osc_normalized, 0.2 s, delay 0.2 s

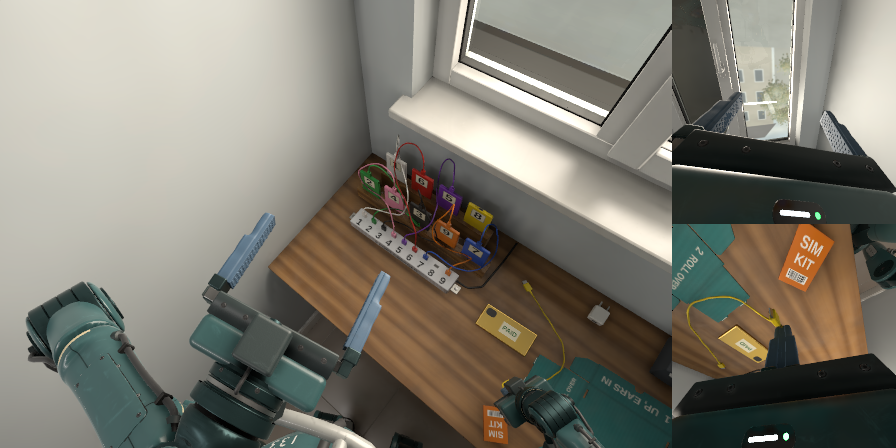R 306 -324 111, 16 15 -98, -71 70 0, 0. L 323 -1 802, 97 -20 -11, 22 95 21, 110. Base. Camera 219 -98 1142, 37 24 -90, 26 -95 -15

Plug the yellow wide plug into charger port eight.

[0.093, 0.155, -0.189, 0.054, -0.045, -0.034, 1.00, 0.000, 0.000, 0.000, 0.000, 0.000, 0.000, -1.00, 0.000, 0.000, 0.000]
